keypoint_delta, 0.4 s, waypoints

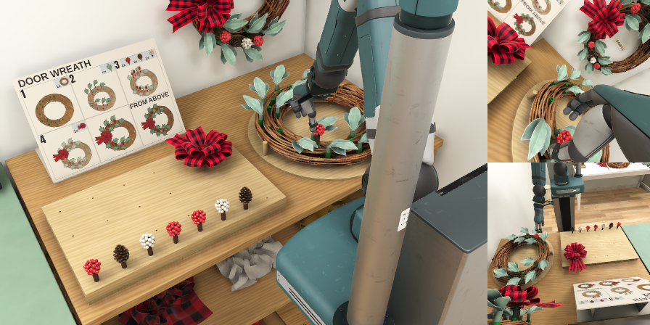R 139 793 1122, 11 99 5, -33 0 94, 52, tips 15 13 124, 24 81 125, 7 80 125. Base. Camera 940, -2 64 77, 100 3 0

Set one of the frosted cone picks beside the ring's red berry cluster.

R400501389513499520481499493t500500500i500500500m500501500 B500500500
